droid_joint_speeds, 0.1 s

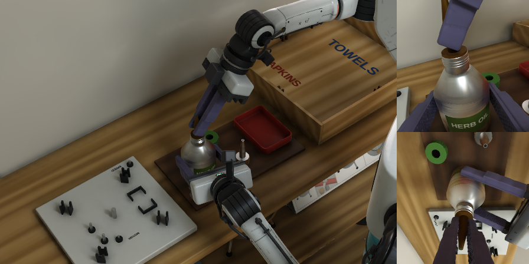R joints 86 34 -81 96 -98 68 -169, 556 -41 977, 31 40 -86, -78 62 0, 14. L joints 9 -2 -22 104 23 -48 159, 559 -42 877, 71 -60 -37, -64 -76 0, 79. Torso joints 354. Base. Camera 48 831 2013, 35 -60 -72, -88 -47 -3

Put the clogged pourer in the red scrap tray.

[0.18, 0.01, 0.11, -0.01, 0.18, 0.19, -0.02, 1.00, 0.00, 0.00, 0.00, 0.00, 0.00, 0.00, 0.00, 0.46, 0.000, 0.000, 0.000, 0.00]
